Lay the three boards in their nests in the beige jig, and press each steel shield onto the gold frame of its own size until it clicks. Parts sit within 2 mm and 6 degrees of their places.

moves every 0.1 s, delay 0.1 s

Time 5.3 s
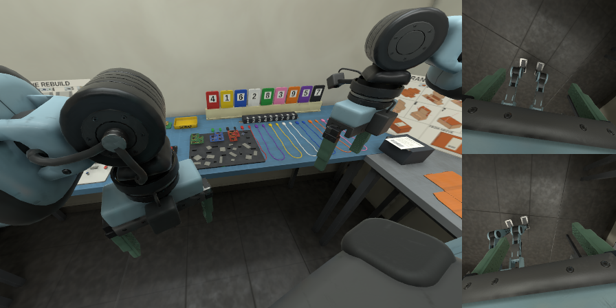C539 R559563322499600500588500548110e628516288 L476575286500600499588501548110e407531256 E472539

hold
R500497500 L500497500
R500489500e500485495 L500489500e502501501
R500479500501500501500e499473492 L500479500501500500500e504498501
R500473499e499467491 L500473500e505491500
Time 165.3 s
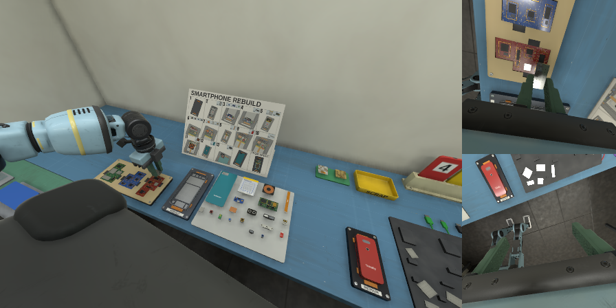C543 R615565241500600500589500453110e620508163 L428629358500600499537501593019e377553305 E529543

B500505504
hold
hold
hold
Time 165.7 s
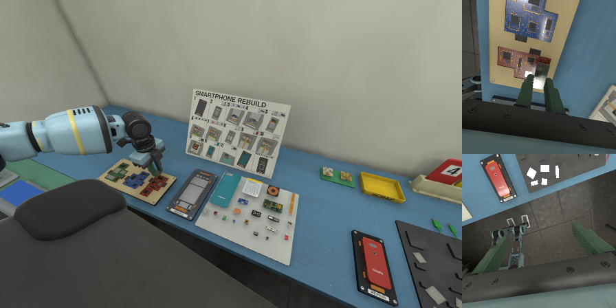C543 R615565241500600500588500453110e620508164 L428629358500600499537501593019e377553304 E529543

hold
hold
L501507501
L502515501
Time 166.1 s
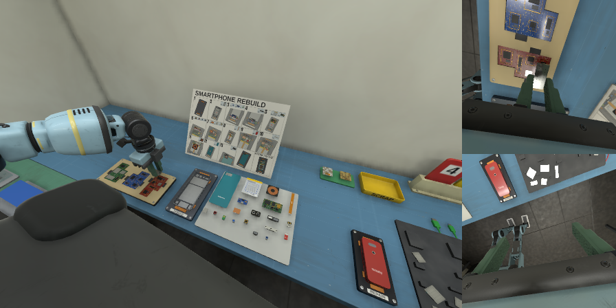C543 R615565241500600500589500453110e620508164 L428629358500600499537501593019e377553304 E529543

L503520500
L504520501
L503515501
L501509500
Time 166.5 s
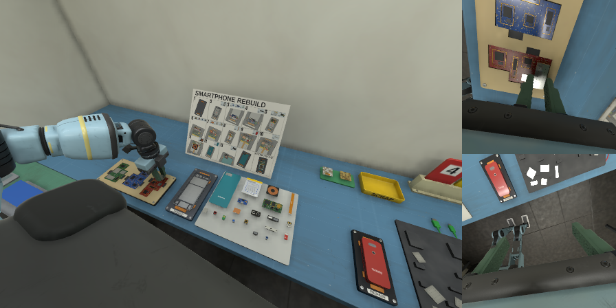C543 R615565241500600500589500453110e620508164 L429637358500600499537501593019e378555307 E529543

hold
L500501500
hold
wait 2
L500502500500501500500
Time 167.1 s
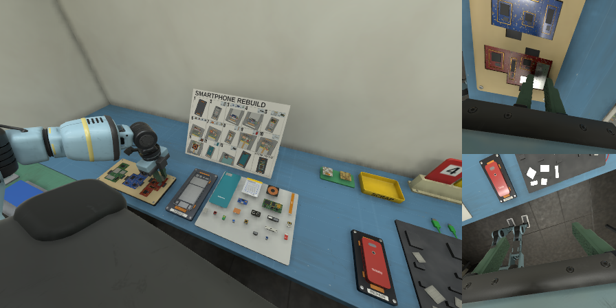C543 R615565241500600500589500453110e620508164 L429638358500600499537501593019e379556307 E529543

L500504500
hold
hold
L500501500500500500510
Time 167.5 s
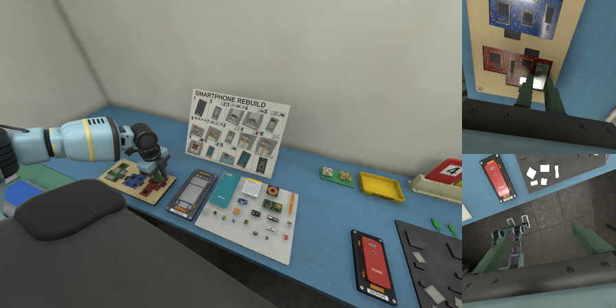C543 R615565241500600500589500453110e620508164 L429639358500600499538501593019e379556307 E529543

L500501500500500500505
L500500500
L500498500
L499496501
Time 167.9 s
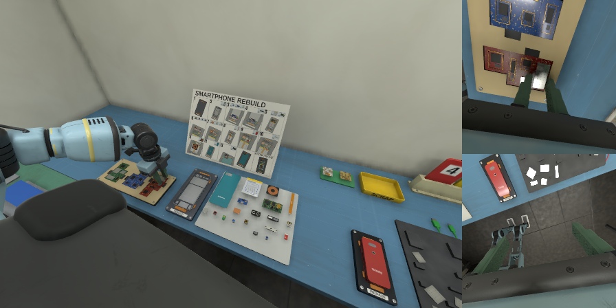C543 R615565241500600500589500453110e620508164 L430639358500600499538501593024e379556307 E529543

L495497502
L493499503
L494500502
L498500501
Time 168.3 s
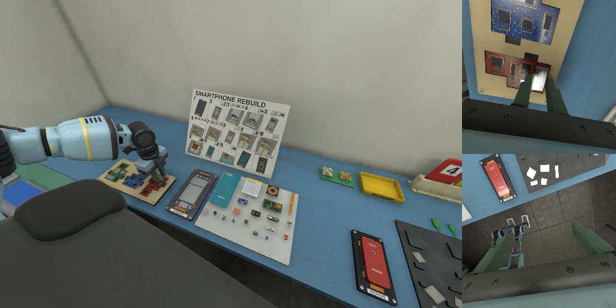C543 R615565241500600500589500453110e620508164 L427638359500600499538501593024e379555307 E529543

hold
hold
L500500500500500500476
hold
hold
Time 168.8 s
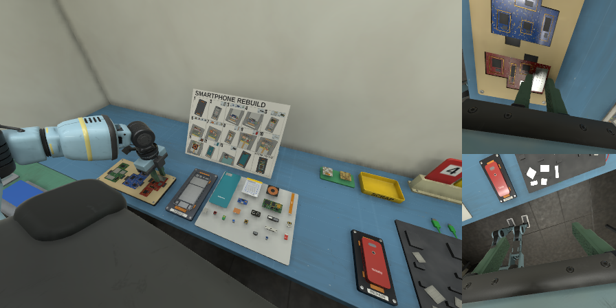C543 R615565241500600500589500453110e620508164 L427638359500600499538501593016e378555307 E529543

hold
hold
L500503501
L500507501
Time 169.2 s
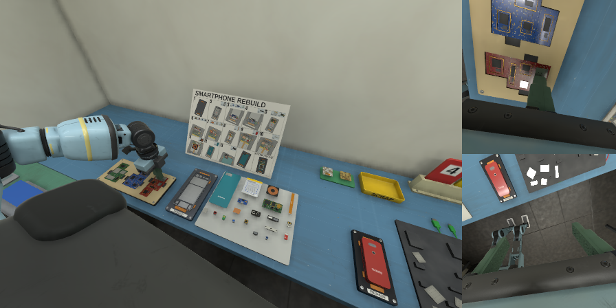C543 R615565241500600500589500453110e620508164 L427638359500600499538501593000e378555307 E529543

L501510500
L500513500
L500514500
L500512499
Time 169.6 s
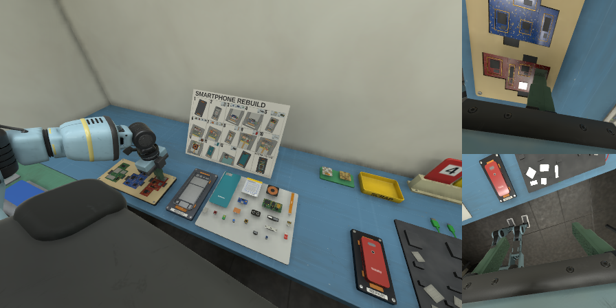C543 R615565241500600501589500453110e620508165 L427640360500600500537500593000e379556308 E529543

L500503500
L500492500
L498476501
L495464502
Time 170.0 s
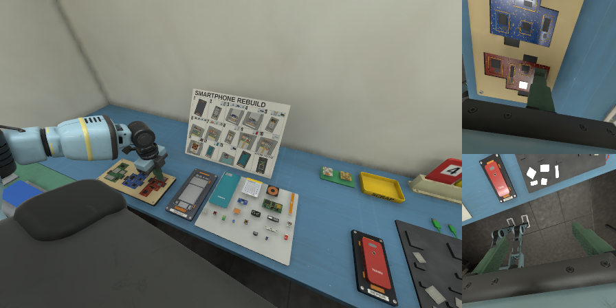C543 R615565241500600500589500453110e620508163 L427637359500600499538501593000e379556306 E529543

L495475501
hold
L500500501
hold
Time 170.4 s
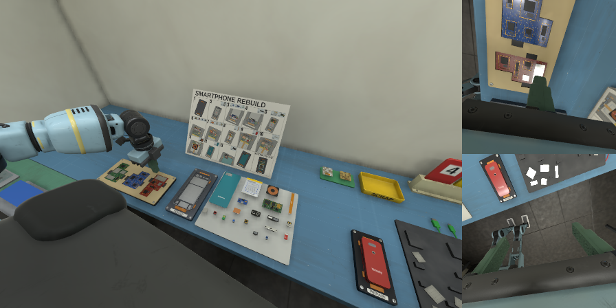C543 R615565241500600500589500453110e620508164 L426629360500600499538501593000e377553305 E529543

hold
B500498497
B499494492
B498490486
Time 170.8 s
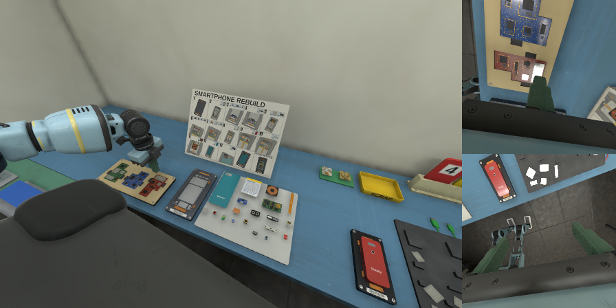C543 R615565241500600500588500453110e620508164 L426629360500600499538501593000e376553304 E529543

B497487480
B496483474
B495479469
B494476464
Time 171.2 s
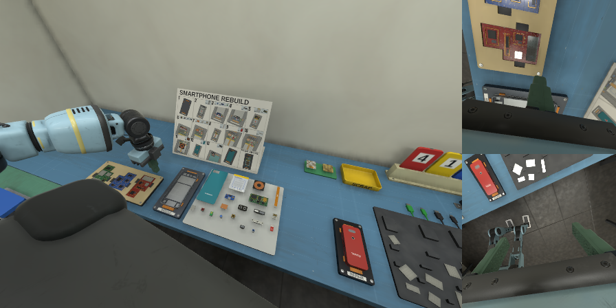C543 R615565241500600500588500453110e620508166 L426629360500600499538501593000e375553304 E529543

B494474460
B493471456
B492468452
B492466449
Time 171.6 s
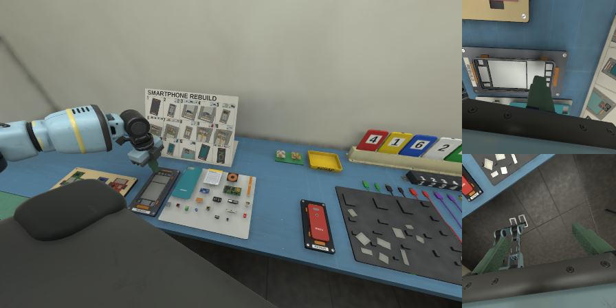C543 R615565241500600500588500453110e620508167 L426629360500600499538501593000e374553303 E529543

B491465446
B491464444
B490463443
B490462442
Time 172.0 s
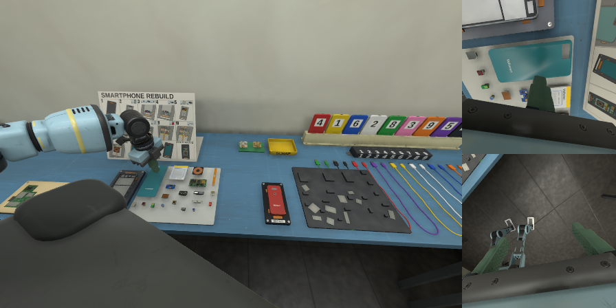C543 R615565241500600501589500453110e619508168 L426629360500600499538501593000e373553303 E529543

B490461442
B491462442
B491463443
B491464445
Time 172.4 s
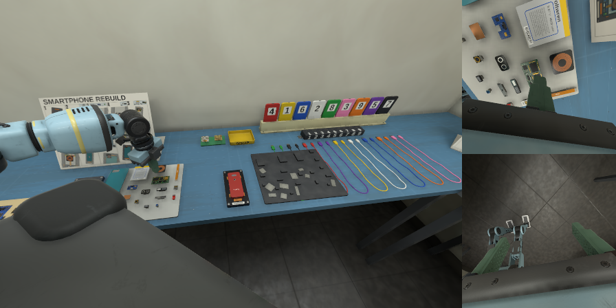C543 R614565241500600501589500453110e619508168 L426628360500600499538501593000e373553303 E529543

B491465448
B492467450
B493469453
B493472457
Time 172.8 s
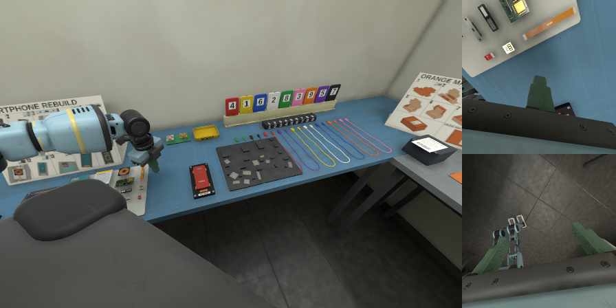C543 R614565241500600501589500453110e619508167 L426628360500600499538501593000e373553304 E529543

B494475462
B495478466
B496481471
B496484477
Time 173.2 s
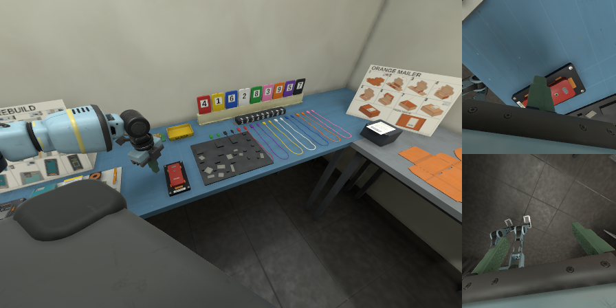C543 R615565241500600501589500453110e620508166 L426628360500600499538501593000e375553304 E529543

B497488483
B498492488
B499496494
hold
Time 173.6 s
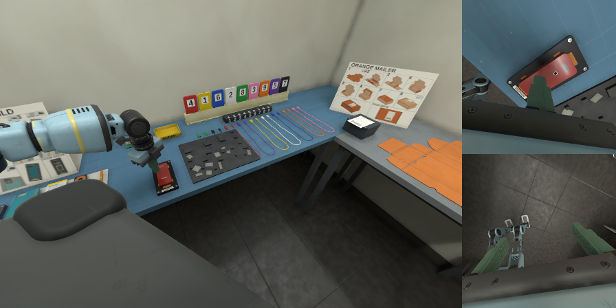C543 R615565241500600501589500453110e620508164 L426628360500600499538501593000e376553305 E529543

hold
hold
hold
L501500501500500500528
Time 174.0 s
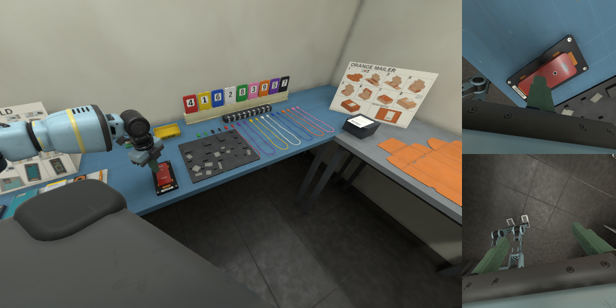C543 R615565241500600500589500453110e620508164 L426629360500600499538501593000e377553305 E529543

L506501507500503500500
L512502516500506500500
L519504526500507500500
L524505532500507500500
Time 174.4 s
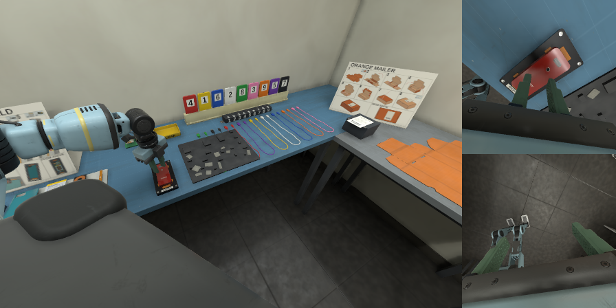C543 R615565241500600500589500453110e620508164 L429629365500600499543501590028e379554308 E529543

L526505535500507500500
L527505537500507500500
L527506537501507500500
L527508536501507501500e542508524
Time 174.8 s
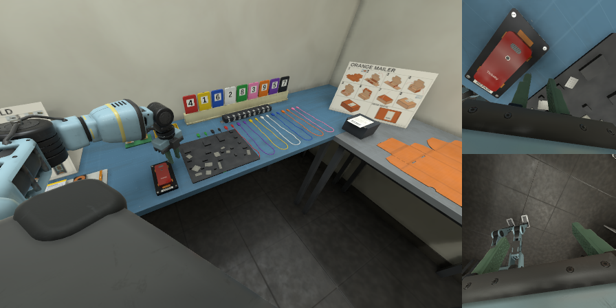C543 R615565241500600500589500453110e620508164 L440632380500600499552501585028e393560319 E529543

L522510530501507501500e539506520
L517511523501507500500
L510509514501506500500
L505507508500504500500
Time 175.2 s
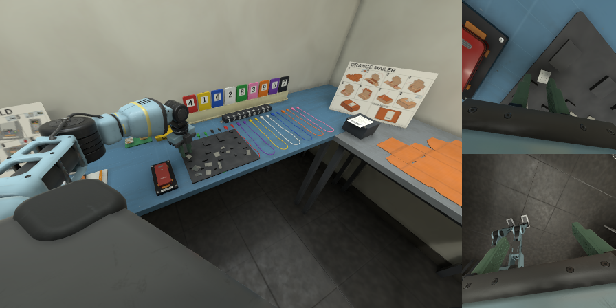C543 R615565241500600500589500453110e620508164 L449636392500600499561501579028e409563328 E529543

L502503504
hold
hold
hold
hold
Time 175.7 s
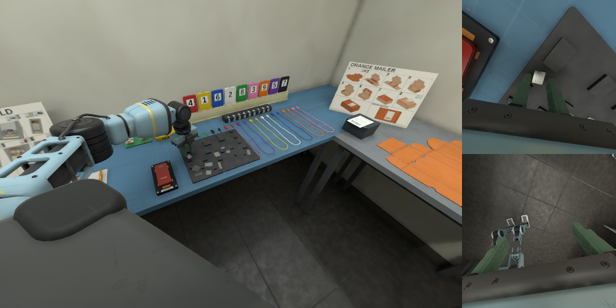C543 R615565241500600500589500453110e620508164 L450637394500600499562501578028e413565329 E529543

hold
L500506500500501500500
L500512499500502500500
L500511499500502500500
L500506500
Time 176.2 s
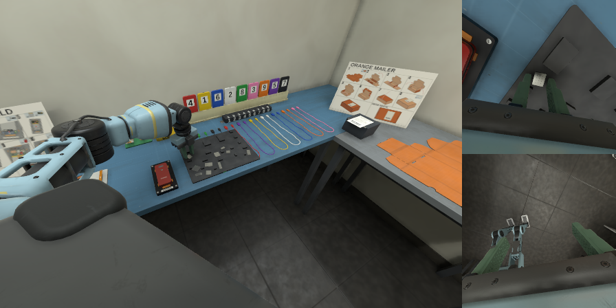C543 R615565241500600500589500453110e620508164 L450640393500600499564501577028e413566329 E529543

hold
L500501500
hold
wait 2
L500501500500500501489
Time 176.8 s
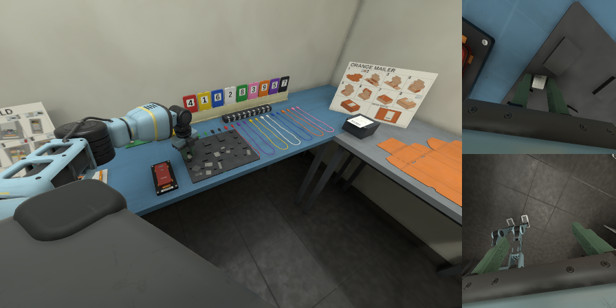C543 R615565241500600500589500453110e620508164 L450641394500600499564501577028e414566329 E529543

hold
L500501500500500500500
L499501500500500500496
L499497500
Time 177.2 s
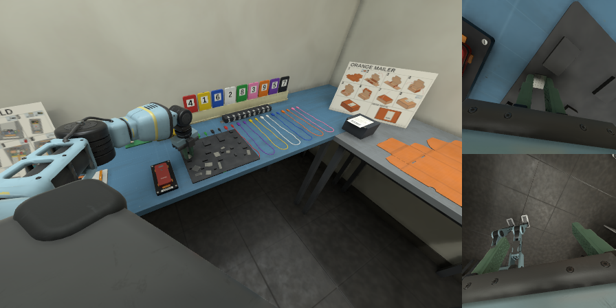C543 R615565241500600500589500453110e620508164 L450641394499600500564501577019e414566329 E529543

L500491500
L498483494500498500500
L494477483500494500500
L489477471500490499500
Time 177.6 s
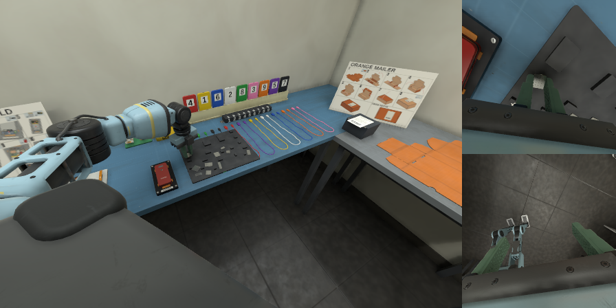C543 R615565241500600500589500453110e620508164 L449636391499600500563501578019e411565328 E529543

L486483462500489499500
L486489462499490500500
L489493470499490500500e474490485
L494496481499492500500
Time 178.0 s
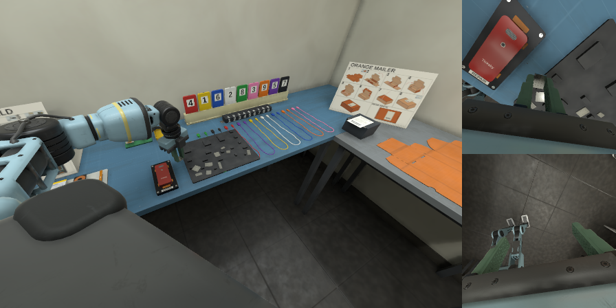C543 R615565241500600500589500453110e620508164 L444629377499600500550501587019e396560321 E529543

L498498492
hold
hold
hold
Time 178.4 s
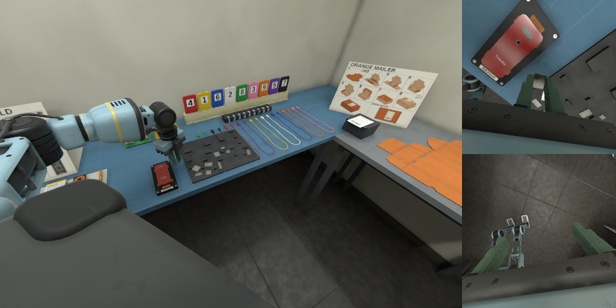C543 R615565241500600500589500453110e620508164 L443628373499600499545501589019e392558318 E529543

hold
hold
L499501500
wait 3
B500501502
B500504506
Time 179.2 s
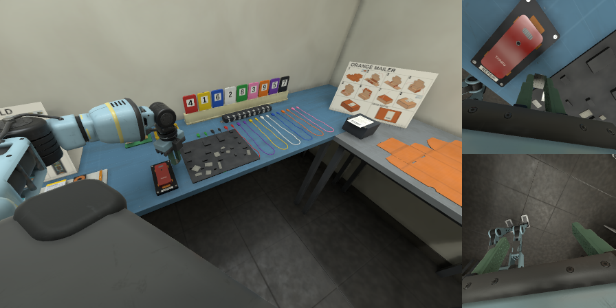C543 R615565241500600500589500453110e620508164 L443629373499600499545501589019e392558318 E529543

B499507512
L499500501 B498511518
B497515524
B497519530
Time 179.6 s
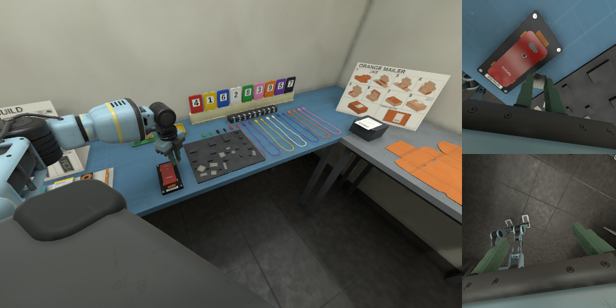C543 R614565241500600500589500454110e620508164 L442629373499600499545501589019e391558318 E529543

B496522536
B496525542
B495527546
B495530550
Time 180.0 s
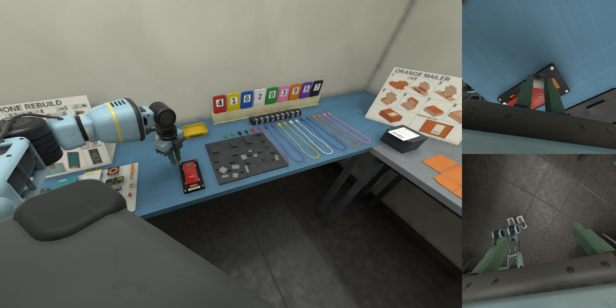C543 R614565241500600500589500453110e620508164 L442628373499600499545501589019e391558318 E529543

B494532554
B493534557
B493536560
B493537562
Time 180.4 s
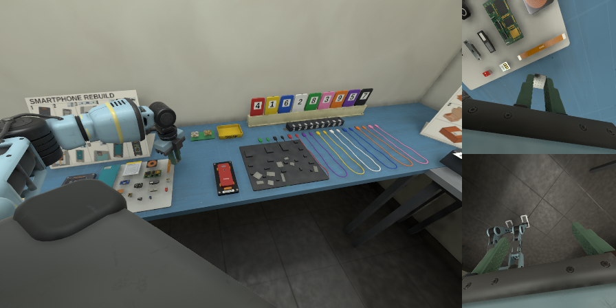C543 R614565241500600500589500453110e620508164 L442628373499600499545501589019e391558318 E529543

B493538563
B492538564
B492539564
B492538564
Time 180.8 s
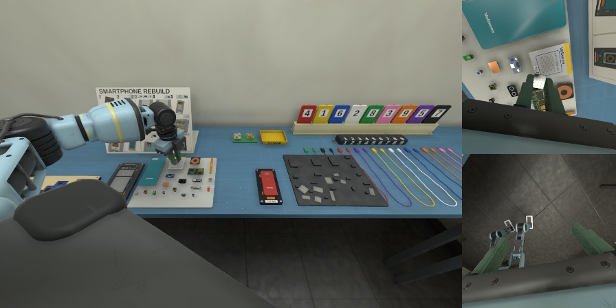C543 R614565241500600500589500453110e620508163 L443629373499600499545501589019e391558318 E529543

B493537562
B493536561
B494535558
B494533555
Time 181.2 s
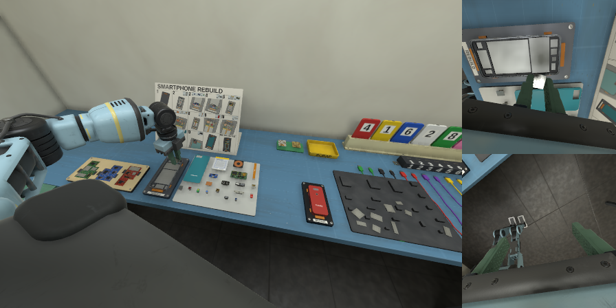C543 R615565241500600500589500453110e620508164 L443629373499600499545501589019e392558318 E529543

B494531552
B494528548
B495526543
B496523538
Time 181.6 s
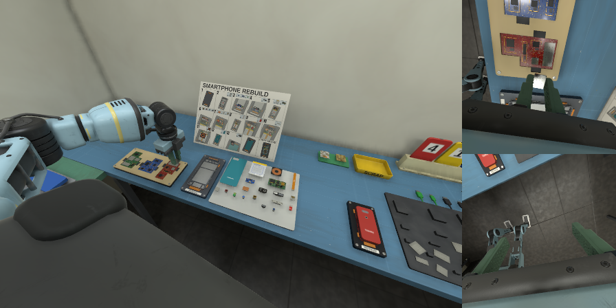C543 R615565241500600500588500453110e620508164 L443629373499600499545501589019e392558318 E529543

B497520533
B498516527
B498512520
B499509514
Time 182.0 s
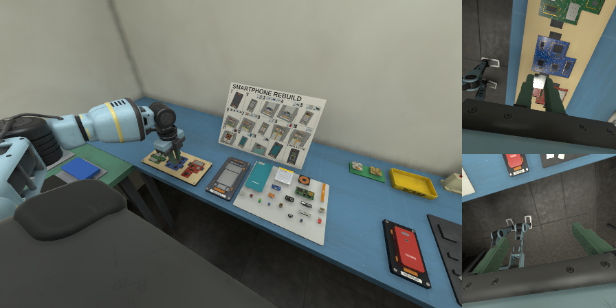C543 R615565241500600500588500453110e620508163 L443629373500600499545501589019e392558318 E529543

B499505509
hold
hold
hold
